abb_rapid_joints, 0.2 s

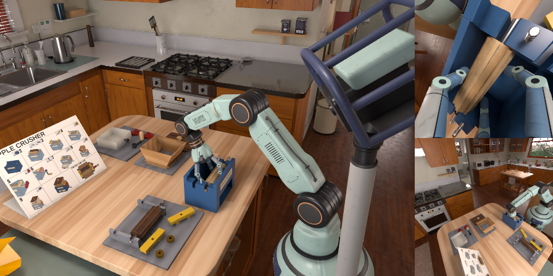R joints 32 36 84 -5 82 -15, 366 -271 1022, -46 12 -88, 85 -23 -47, 76, tips 0 -40 153, 42 25 148, -42 26 148. Torso joints 307. Base. Camera 194 823 1845, 15 -85 -50, -99 -17 -1
MoveAbsJ [31.9,36.4,84.1,-5.4,81.8,-15.3], vmax, fine, tool0;
g_MoveTo 75.8;
Set_thumb [0.0,-39.6,152.5];
Set_index [41.6,25.4,148.0];
Set_middle [-42.1,25.7,148.1];
Set_torso [306.6];
Set_base [0.0,0.0,0.0];

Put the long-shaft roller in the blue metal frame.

MoveAbsJ [31.8,36.4,82.5,-5.3,83.4,-15.4], vmax, fine, tool0;
g_MoveTo 74.9;
Set_thumb [0.0,-38.1,152.4];
Set_index [41.4,25.4,148.1];
Set_middle [-41.9,25.7,148.2];
Set_base [-0.1,0.0,0.0];
